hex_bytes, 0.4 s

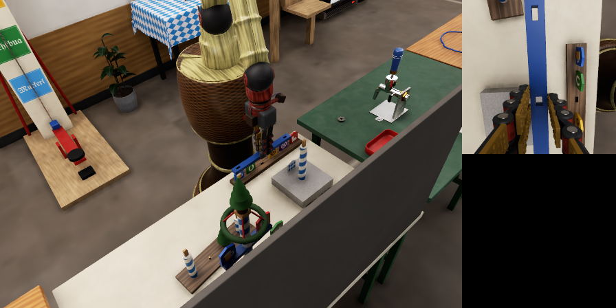R 21 786 828, -1 100 1, -62 -1 78, 21. Base. Camera 1012, -7 69 72, 99 10 0

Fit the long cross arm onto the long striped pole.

4A76B763A800800800FF2800800800
